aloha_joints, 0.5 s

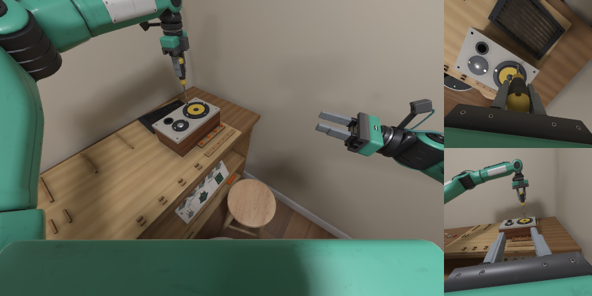R joints 111 101 -117 133 -3 27 85, 448 -284 268, 50 87 0, 87 -50 0, 48. L joints 114 18 -111 57 116 -92 109, 743 160 278, 0 0 -100, 96 -27 0, 33. Torso joints 553. Base. Head 0 50. Camera 130 -2 539, 63 0 -77, 0 -100 0
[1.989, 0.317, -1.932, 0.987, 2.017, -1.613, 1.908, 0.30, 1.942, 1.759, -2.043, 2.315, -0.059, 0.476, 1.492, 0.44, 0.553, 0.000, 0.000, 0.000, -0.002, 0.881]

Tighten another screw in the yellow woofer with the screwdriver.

[1.946, 0.334, -1.831, 0.998, 1.933, -1.652, 0.801, 0.00, 1.942, 1.758, -2.039, 2.315, -0.061, 0.475, 1.498, 0.44, 0.552, 0.000, 0.000, 0.000, -0.002, 0.881]
